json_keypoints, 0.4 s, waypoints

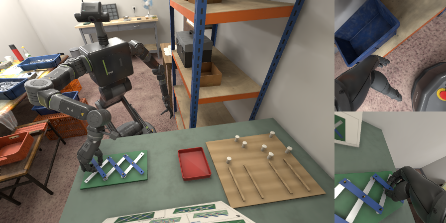R 594 -406 887, 0 0 -100, 22 -98 0, 12, tips 15 33 125, 21 62 125, 4 60 125, -12 56 122, -28 57 109. L 103 400 347, -26 -48 -84, -57 -62 54, 96, tips 15 12 123, 21 -106 124, 4 -106 125, -13 -107 122, -28 -104 102. Base. Camera 1081 -389 1472, -59 49 -65, 68 73 -6
{"right": {"points": [594.2, -405.2, 1007.3, 590.8, -389.9, 887.2, 597.9, -421.6, 887.4], "thumb": [15.4, 33.5, 124.7], "index": [21.1, 61.5, 125.4], "middle": [4.1, 60.3, 124.6], "ring": [-12.3, 56.4, 121.7], "little": [-27.9, 57.2, 109.0]}, "left": {"points": [134.5, 457.6, 447.4, 69.8, 364.0, 377.9, 135.8, 436.4, 315.8], "thumb": [15.1, 12.0, 123.1], "index": [21.1, -105.7, 124.2], "middle": [4.0, -106.2, 125.3], "ring": [-12.5, -106.9, 121.5], "little": [-28.1, -104.4, 102.2]}, "base": [0.0, 0.0, 0.000]}

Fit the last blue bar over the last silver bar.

{"right": {"points": [594.5, -405.1, 1004.2, 592.5, -395.9, 884.2, 596.9, -415.4, 884.3], "thumb": [15.5, 41.4, 122.5], "index": [20.7, 57.2, 124.5], "middle": [4.2, 60.2, 124.8], "ring": [-12.3, 54.9, 121.4], "little": [-27.8, 57.8, 109.0]}, "left": {"points": [134.7, 457.4, 447.5, 69.9, 363.9, 378.0, 136.0, 436.3, 315.9]}, "base": [0.0, 0.1, 0.000]}
